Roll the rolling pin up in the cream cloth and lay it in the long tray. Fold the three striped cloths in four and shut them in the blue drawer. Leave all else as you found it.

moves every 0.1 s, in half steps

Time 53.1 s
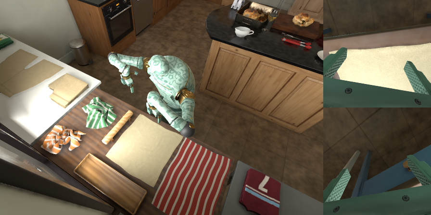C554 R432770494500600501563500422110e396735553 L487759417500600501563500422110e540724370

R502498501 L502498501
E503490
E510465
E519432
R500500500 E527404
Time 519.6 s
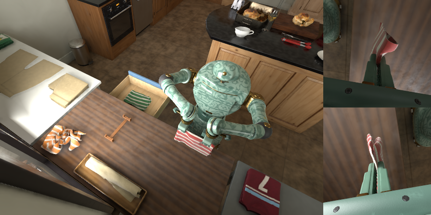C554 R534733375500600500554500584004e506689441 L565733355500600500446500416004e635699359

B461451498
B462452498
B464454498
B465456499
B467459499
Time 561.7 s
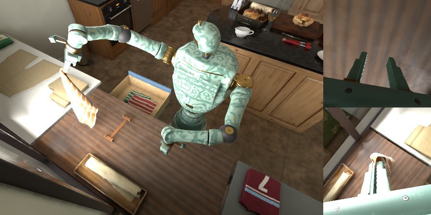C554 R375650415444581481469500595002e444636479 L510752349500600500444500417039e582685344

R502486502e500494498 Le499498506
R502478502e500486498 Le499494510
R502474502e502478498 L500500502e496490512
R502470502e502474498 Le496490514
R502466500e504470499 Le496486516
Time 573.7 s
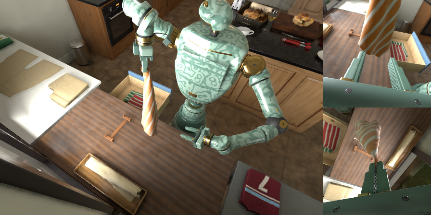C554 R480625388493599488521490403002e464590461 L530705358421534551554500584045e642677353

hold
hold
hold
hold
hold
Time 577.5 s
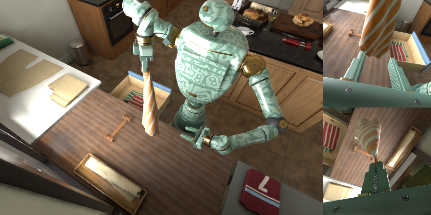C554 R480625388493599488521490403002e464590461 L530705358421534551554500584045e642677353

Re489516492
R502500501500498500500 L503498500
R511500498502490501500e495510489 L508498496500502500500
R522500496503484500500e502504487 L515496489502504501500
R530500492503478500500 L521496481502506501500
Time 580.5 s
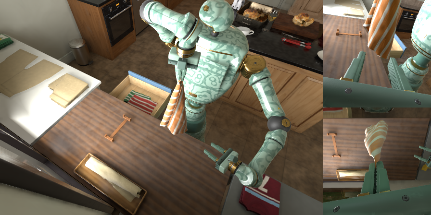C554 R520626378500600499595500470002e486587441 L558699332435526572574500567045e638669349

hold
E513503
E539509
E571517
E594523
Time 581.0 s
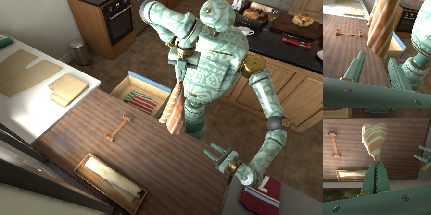C554 R520626378500600499595500470002e486587441 L558699332435526572574500567045e638669349

E598524
E579519
hold
hold
hold
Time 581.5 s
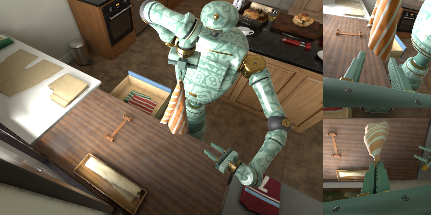C554 R520626378500600499595500470002e486587441 L558699332435526572574500567045e638669349

hold
hold
hold
hold
hold
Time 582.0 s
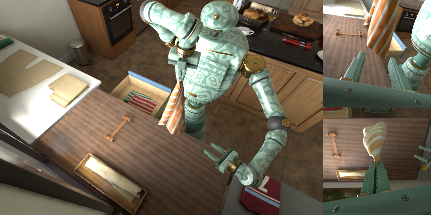C554 R520626378500600499595500470002e486587441 L558699332435526572574500567045e638669349

hold
hold
hold
hold
hold
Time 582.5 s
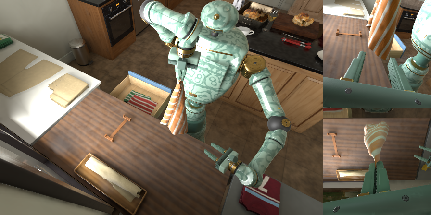C554 R520626378500600499595500470002e486587441 L558699332435526572574500567045e638669349

hold
hold
hold
hold
hold
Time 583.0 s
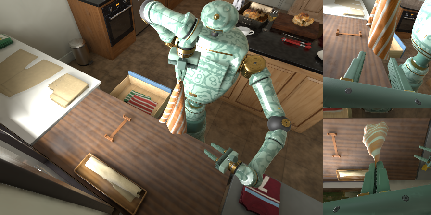C554 R520626378500600499595500470002e486587441 L558699332435526572574500567045e638669349

hold
hold
hold
hold
hold
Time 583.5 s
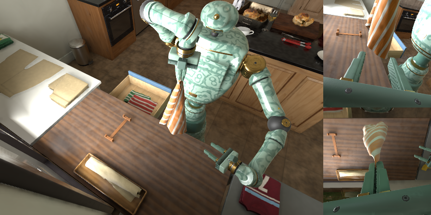C554 R520626378500600499595500470002e486587441 L558699332435526572574500567045e638669349

hold
hold
hold
hold
hold
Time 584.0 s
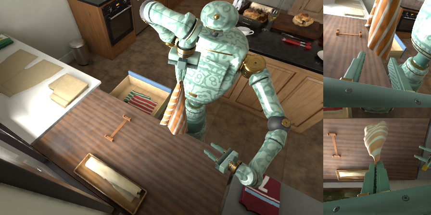C554 R520626378500600499595500470002e486587441 L558699332435526572574500567045e638669349

hold
hold
hold
hold
hold
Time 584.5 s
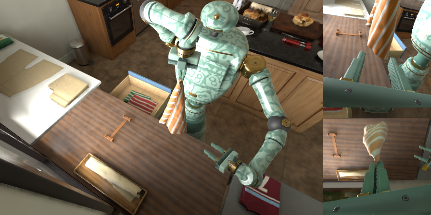C554 R520626378500600499595500470002e486587441 L558699332435526572574500567045e638669349

hold
hold
hold
hold
hold
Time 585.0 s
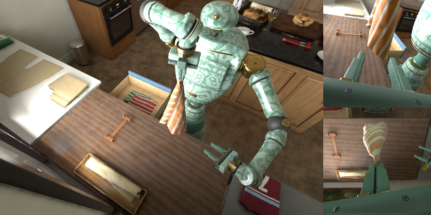C554 R520626378500600499595500470002e486587441 L558699332435526572574500567045e638669349

hold
hold
hold
hold
hold
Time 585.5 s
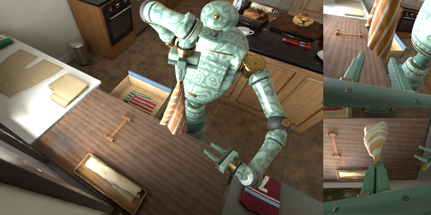C554 R520626378500600499595500470002e486587441 L558699332435526572574500567045e638669349

hold
hold
hold
hold
hold
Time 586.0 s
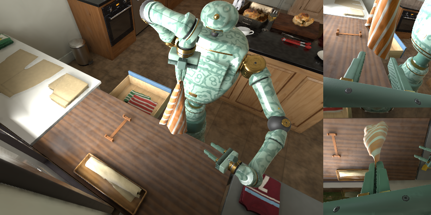C554 R520626378500600499595500470002e486587441 L558699332435526572574500567045e638669349

hold
hold
hold
hold
hold
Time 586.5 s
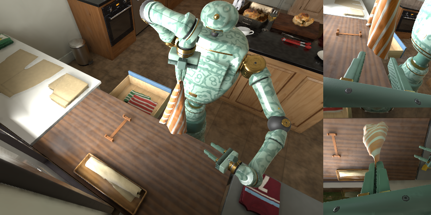C554 R520626378500600499595500470002e486587441 L558699332435526572574500567045e638669349

hold
hold
R497496499503506501500
R495494498503516501500
R494496501500528500500
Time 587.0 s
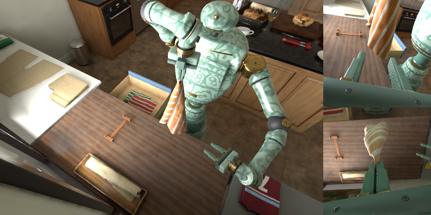C554 R519625377500600500593500462002e487586440 L558699332435526572574500567045e638669349

R492498502500534500500
R490498503500536500500
R489498501500536500500
R491498500500538500500
R491498500500538500500
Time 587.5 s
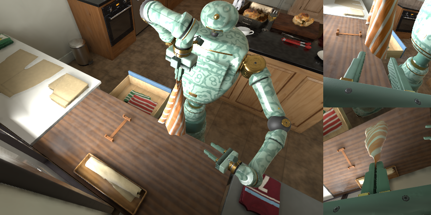C554 R516625377500600500575500433002e486586441 L558699332435526572574500567045e638669349

R492498502500536500500
R490498503500538500500
R490498503500538500500
R492498502500536500500
R492498502500536500500
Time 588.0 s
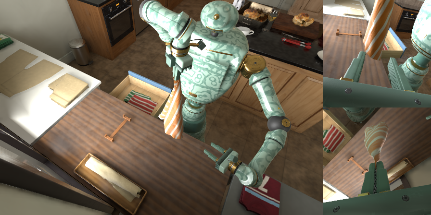C554 R514625377500600500551501414002e486586442 L558699332435526572574500567045e638669349

R492498502500538500500
R492498502500538500500
R492500502500538500500
R492500502500538500500
R492498502500536500500
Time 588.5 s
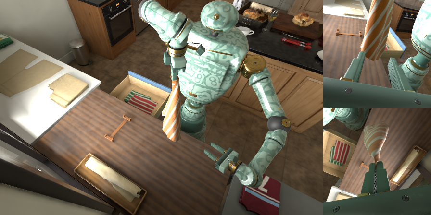C554 R512625378500600501518501402002e485586442 L558699332435526572574500567045e638669349

R492498502500536500500
R492498502500538500500
R492498502500538500500
R492498502500538500500
R494500501500536500500
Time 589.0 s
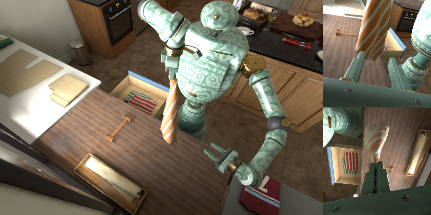C554 R509625378500600501480501402002e484586443 L558699332435526572574500567045e638669349

R494498501500536500500
R492498502500538500500
R492498502500538500500
R492500502500536500500
R494500501500536500500
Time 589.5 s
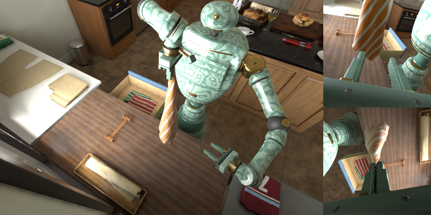C554 R507625378500600501448501415002e483586443 L558699332435526572574500567045e638669349

R495500503500536500500
R495498503501538502500
R492498502501538502500
R494498501498536501500
R494500501498536501500
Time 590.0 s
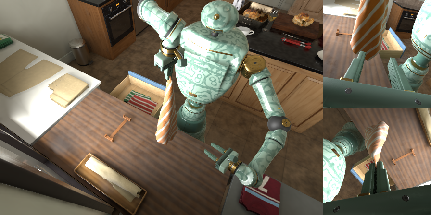C554 R506625378500600501422500437002e483586444 L558699332435526572574500567045e638669349

R493500503500538500500
R493498503500538500500
R495498503500536500500
R494498501500536500500e503496505
R492498502500538500500
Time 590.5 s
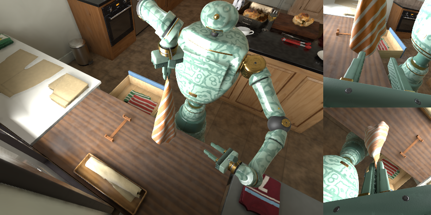C554 R504624378500600501405500468002e483586445 L558699332435526572574500567045e638669349

R495500503500538500500
R495500503500536500500
R495500503500536500500
R494498501498536501500
R494498501498538501500
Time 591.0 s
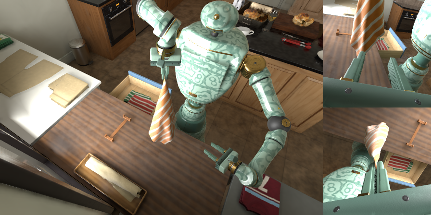C554 R502625378500600501400500502002e482585446 L558699332435526572574500567045e638669349

R495498503500536500500
R495498503500528500500
R496498502500518500500
hold
R501500502
